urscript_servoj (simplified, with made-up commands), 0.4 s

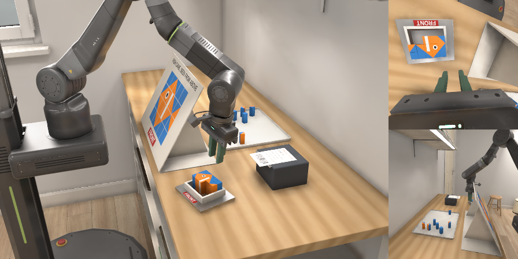R joints 34 52 75 7 62 -57, 474 -331 79, -6 18 -98, -32 93 19, 26. Torso joints 478. Base. Camera 163 -1298 650, 23 87 -43, 96 -27 -3
servoj([0.5987, 0.9052, 1.3117, 0.1284, 1.0750, -0.9962])
rq_move(194)
set_torso([0.478])
set_base([0.000, 0.000, 0.0000])

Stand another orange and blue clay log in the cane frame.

servoj([0.3632, 0.8926, 1.3239, 0.0971, 1.0228, -0.9408])
